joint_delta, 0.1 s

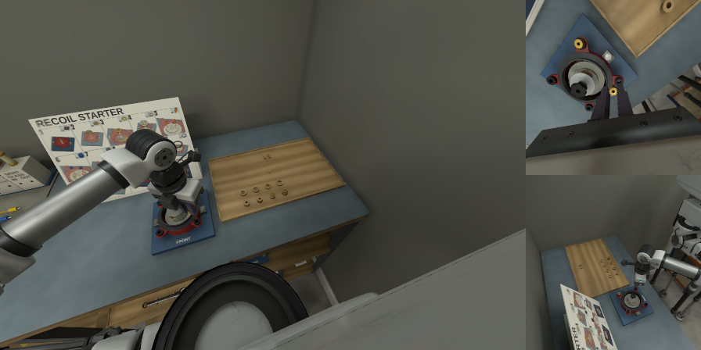R joints -85 99 80 136 77 89 -21, 560 86 115, 1 -1 -100, -51 -86 0, 13. Torso joints 647. Base. Camera 243 -25 574, 61 -21 -76, -32 -95 0

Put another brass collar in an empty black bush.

R429491493479502517589487 B500500500
